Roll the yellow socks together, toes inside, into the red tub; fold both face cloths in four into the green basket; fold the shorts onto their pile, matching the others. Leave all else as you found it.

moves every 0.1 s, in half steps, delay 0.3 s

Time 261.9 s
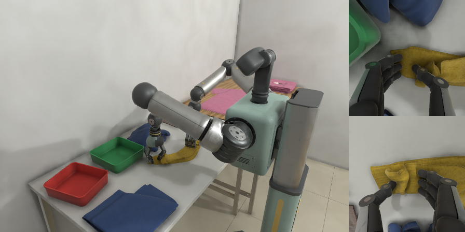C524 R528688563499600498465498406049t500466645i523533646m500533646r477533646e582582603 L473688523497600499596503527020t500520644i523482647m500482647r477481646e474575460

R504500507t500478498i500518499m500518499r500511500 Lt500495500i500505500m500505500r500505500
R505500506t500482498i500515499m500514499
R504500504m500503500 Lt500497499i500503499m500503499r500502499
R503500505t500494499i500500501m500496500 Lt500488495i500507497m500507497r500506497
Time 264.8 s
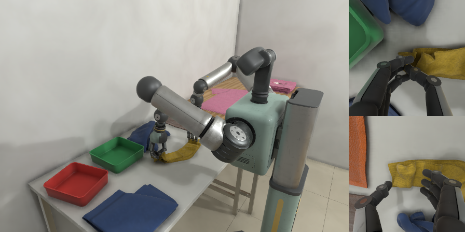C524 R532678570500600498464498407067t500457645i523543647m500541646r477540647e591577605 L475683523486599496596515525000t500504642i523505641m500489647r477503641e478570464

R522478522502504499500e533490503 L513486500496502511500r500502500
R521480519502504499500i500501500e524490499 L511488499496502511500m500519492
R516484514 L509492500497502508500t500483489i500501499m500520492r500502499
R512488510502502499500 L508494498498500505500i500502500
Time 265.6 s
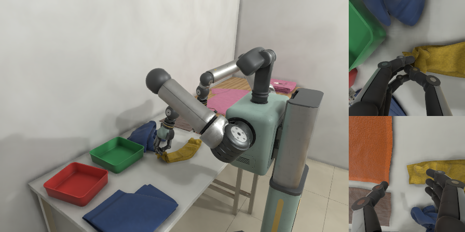C524 R541669580500600500459500409084t500448645i523550647m500550646r477550647e605574606 L480678524470595493593531521000t500502642i523507641m500488648r477506641e486565472

Li500501500
R502498499
Lt500488493m500523490r500501500
hold
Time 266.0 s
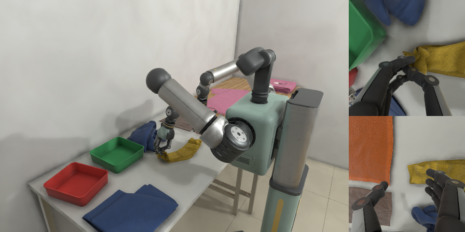C524 R541669579500600500459500409084t500448645i523550647m500550646r477550647e605574606 L480677524470595493593531521000t500497639i523508641m500487650r477506641e486565472

Lr500501500
hold
Lt500489493i500501500m500524490r500501500
hold
L506500499499500503500
L511500499499500507500t500488493i500501499m500525489r500501499
L518502500499500512500
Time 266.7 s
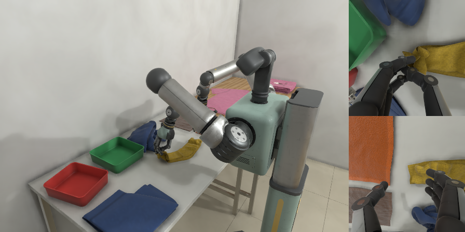C524 R541669580500600500459500409084t500448645i523550647m500550646r477550647e605574606 L480677524470595493593531521000t500496639i523509641m500487650r477507641e486565472

R501498497 L522502500498500514500
L522504500496500513500i500501500r500501500
L523504502497500513500
L522506500498500514500
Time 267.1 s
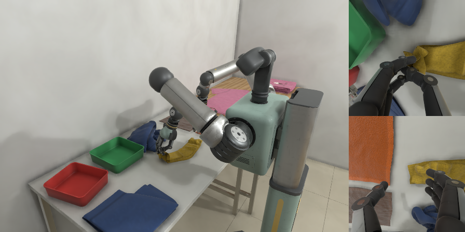C524 R541669580500600500459500409084t500448645i523550647m500550646r477550647e605574606 L483678525463592491590538521000t500495639i523510640m500487650r477508640e490565477

L522510500496500515500t500488492i500501500m500527489r500501500
L523512502496500515500
L524514503497500513500t500487492i500501500r500502500
L521516503497498513500i500502500
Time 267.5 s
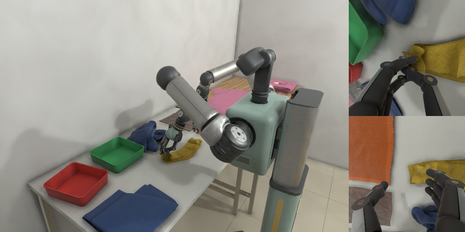C524 R541669580500600500459500409084t500448645i523550647m500550646r477550647e605574606 L488680525453588489585548520000t500495640i523510641m500486651r477509641e497566486

L520518499496498511500
L515514499497498508500t500486491m500528487
L511510499499498507500r500501499
Lm500529487r500502499
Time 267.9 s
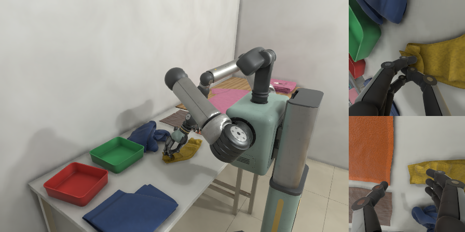C524 R541669580500600500459500409084t500448645i523550647m500550646r477550647e605574606 L492683526446583487581556519000t500495640i523511641m500486652r477510641e502569492

hold
Lr500501500
hold
hold
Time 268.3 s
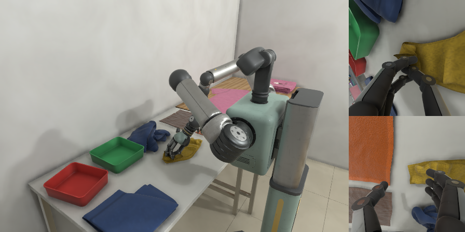C524 R541669580500600500459500409084t500448645i523550647m500550646r477550647e605574606 L494685527443581486578559519000t500496641i523512641m500484652r477512640e507572497

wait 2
Lt500490493i500497500m500527488r500497501
L504498498t500501499i500485504m500514492r500485504
Lt500521504i500475505m500499495r500478505
L504500498t500524504i500472505m500491497r500475505
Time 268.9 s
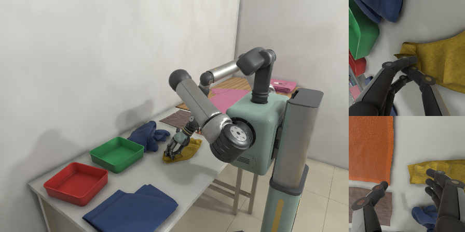C524 R541669580500600500459500409084t500448645i523550647m500550646r477550647e605574606 L494685527443581486578559519000t500496641i523512641m500484652r477512640e507572497

L504500498t500525503m500490497
Lt500538504i500505500m500510497r500503500
L504498498t500497499i500504501m500510499r500503501
Lt500494499i500502501m500506500r500500501
